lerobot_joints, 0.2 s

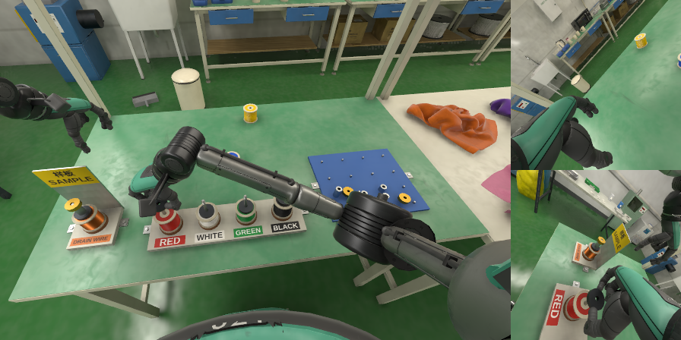R joints 44 5 -62 94 41 -70 -1, 386 173 111, -1 0 -100, 36 93 0, 20, tips 17 22 107, 17 69 107, 6 45 62, -11 42 56, -22 41 51. L joints 46 54 -36 84 65 -62 -2, 585 343 169, 1 0 -100, -96 29 -1, 74, tips 15 -2 125, 23 -91 125, 7 -91 125, -10 -40 66, -22 -39 59. Torso joints 338. Base. Head -8 49. Camera 95 -10 570, 62 -9 -78, -13 -99 1
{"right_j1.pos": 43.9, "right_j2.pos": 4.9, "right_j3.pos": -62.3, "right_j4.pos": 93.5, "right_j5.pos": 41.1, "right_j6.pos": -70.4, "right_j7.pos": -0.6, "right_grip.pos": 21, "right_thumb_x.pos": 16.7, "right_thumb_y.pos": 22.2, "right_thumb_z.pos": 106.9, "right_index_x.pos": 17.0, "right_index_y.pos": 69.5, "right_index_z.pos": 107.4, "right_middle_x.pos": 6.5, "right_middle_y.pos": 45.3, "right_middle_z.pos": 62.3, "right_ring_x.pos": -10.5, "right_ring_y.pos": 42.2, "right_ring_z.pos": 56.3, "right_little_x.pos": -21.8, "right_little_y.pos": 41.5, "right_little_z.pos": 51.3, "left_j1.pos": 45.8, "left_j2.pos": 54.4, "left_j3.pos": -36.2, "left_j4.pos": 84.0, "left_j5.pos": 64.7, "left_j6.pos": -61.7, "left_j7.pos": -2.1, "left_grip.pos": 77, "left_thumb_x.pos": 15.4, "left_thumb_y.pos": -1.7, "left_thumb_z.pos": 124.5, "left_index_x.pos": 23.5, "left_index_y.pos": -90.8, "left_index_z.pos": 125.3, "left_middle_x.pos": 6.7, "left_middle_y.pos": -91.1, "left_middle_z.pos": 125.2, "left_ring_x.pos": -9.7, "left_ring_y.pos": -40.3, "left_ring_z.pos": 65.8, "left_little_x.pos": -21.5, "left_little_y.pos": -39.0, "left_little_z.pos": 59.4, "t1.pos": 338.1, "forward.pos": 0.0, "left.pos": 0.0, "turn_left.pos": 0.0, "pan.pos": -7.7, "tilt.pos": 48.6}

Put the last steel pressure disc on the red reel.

{"right_j1.pos": 42.3, "right_j2.pos": 5.0, "right_j3.pos": -62.9, "right_j4.pos": 94.7, "right_j5.pos": 36.2, "right_j6.pos": -70.2, "right_j7.pos": 4.8, "right_grip.pos": 5, "right_thumb_x.pos": 17.2, "right_thumb_y.pos": 30.1, "right_thumb_z.pos": 104.2, "right_index_x.pos": 18.1, "right_index_y.pos": 62.3, "right_index_z.pos": 105.5, "right_middle_x.pos": 6.5, "right_middle_y.pos": 44.5, "right_middle_z.pos": 62.8, "right_ring_x.pos": -10.7, "right_ring_y.pos": 42.4, "right_ring_z.pos": 55.9, "right_little_x.pos": -21.0, "right_little_y.pos": 40.6, "right_little_z.pos": 52.0, "left_j1.pos": 45.8, "left_j2.pos": 54.4, "left_j3.pos": -36.2, "left_j4.pos": 84.1, "left_j5.pos": 64.7, "left_j6.pos": -61.7, "left_j7.pos": -2.1, "left_grip.pos": 77, "left_thumb_x.pos": 15.4, "left_thumb_y.pos": -2.4, "left_thumb_z.pos": 124.5, "left_index_x.pos": 23.4, "left_index_y.pos": -91.0, "left_index_z.pos": 125.3, "left_middle_x.pos": 6.7, "left_middle_y.pos": -91.3, "left_middle_z.pos": 125.2, "left_ring_x.pos": -9.8, "left_ring_y.pos": -40.2, "left_ring_z.pos": 65.9, "left_little_x.pos": -21.4, "left_little_y.pos": -39.1, "left_little_z.pos": 59.3, "t1.pos": 338.1, "forward.pos": -0.1, "left.pos": -0.1, "turn_left.pos": 0.0, "pan.pos": -7.8, "tilt.pos": 48.5}
